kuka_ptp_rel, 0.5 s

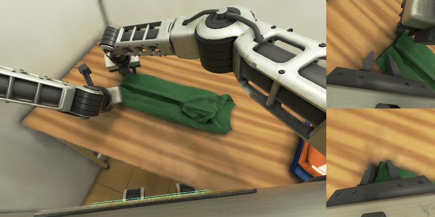R joints 82 -14 -112 44 -106 60 62, 579 88 817, 42 -1 -91, 11 -99 6, 37. L joints 91 35 -129 119 -158 67 119, 463 147 818, 68 1 -74, 8 -100 6, 37. Torso joints 390. Base. Head -6 57. Camera 108 -7 1250, 54 -5 -84, -10 -99 0

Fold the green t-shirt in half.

R: PTP_REL {A1 0.20, A2 -0.01, A3 -0.44, A4 0.07, A5 -0.19, A6 0.73, A7 -0.25}
R: GRIP(24.7)
L: PTP_REL {A1 -0.49, A2 0.28, A3 0.72, A4 -0.07, A5 -0.32, A6 -0.89, A7 0.55}
L: GRIP(27.0)
